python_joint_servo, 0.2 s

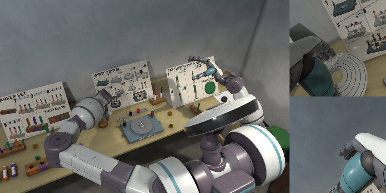R joints 35 42 16 127 74 -40 63, 660 -297 468, 41 91 -6, 88 -38 29, 119, tips 21 -13 152, 30 130 154, 6 130 155. L joints 113 43 -100 90 53 -62 71, 878 223 135, 1 0 -100, -98 -19 -1, 119, tips 21 20 147, 30 -137 150, 6 -134 152. Torso joints 459. Base. Camera -268 465 1309, 66 -32 -67, -43 -90 1
right.servo_j([0.616, 0.733, 0.283, 2.215, 1.284, -0.700, 1.101])
right.gripper.move(0.119)
right.move_thumb(0.021, -0.013, 0.152)
right.move_index(0.030, 0.130, 0.154)
right.move_middle(0.006, 0.130, 0.155)
left.servo_j([1.979, 0.758, -1.746, 1.577, 0.919, -1.079, 1.237])
left.gripper.move(0.119)
left.move_thumb(0.021, 0.020, 0.147)
left.move_index(0.030, -0.137, 0.150)
left.move_middle(0.006, -0.134, 0.152)
torso.move(0.459)
base.move(0.000, 0.000, 0.000)

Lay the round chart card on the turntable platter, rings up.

right.servo_j([0.620, 0.735, 0.283, 2.215, 1.282, -0.702, 1.105])
left.servo_j([2.027, 0.766, -1.735, 1.654, 0.946, -1.153, 1.261])
left.move_thumb(0.021, 0.017, 0.148)
left.move_index(0.030, -0.131, 0.152)
left.move_middle(0.006, -0.133, 0.152)
torso.move(0.458)
